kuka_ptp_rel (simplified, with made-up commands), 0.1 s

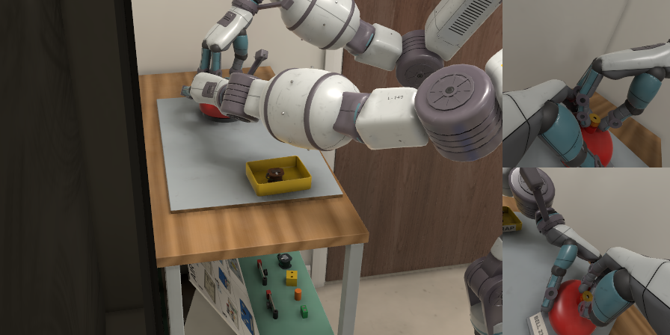R joints 21 25 21 104 43 -89 -28, 612 -474 87, 1 1 -100, 94 33 1, 13, tips 21 41 152, 34 74 153, 9 75 153. L joints 66 -6 -82 55 111 -25 1, 618 -466 54, -47 -68 -57, -78 62 -9, 112, tips 23 9 153, 30 -123 154, 6 -124 154. Torso joints 553. Base. Camera 992 884 684, -27 -82 -51, -95 31 0

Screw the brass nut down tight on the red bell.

R: PTP_REL {A1 0.03, A2 -2.13, A3 -0.58, A4 2.02, A5 -8.45, A6 -0.50, A7 8.74}
R: GRIP(0.1)
R: SET_thumb({thumb_x 0.2, thumb_y -1.3, thumb_z 1.8})
R: SET_middle({middle_x -0.3, middle_y -0.7, middle_z 1.0})
L: PTP_REL {A1 -0.03, A2 0.00, A3 0.01, A4 -0.10, A5 0.15, A6 -0.03, A7 -0.22}
L: GRIP(109.9)
L: SET_middle({middle_x 0.1, middle_y 1.0, middle_z -0.1})
